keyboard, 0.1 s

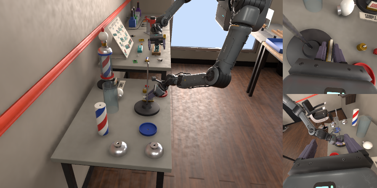R 108 491 1371, -2 31 -95, -100 9 5, 90. L 45 770 1170, -72 69 10, 14 0 99, 27. Base. Camera 822, 0 54 84, 100 0 0

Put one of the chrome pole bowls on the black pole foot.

L> d2 r2
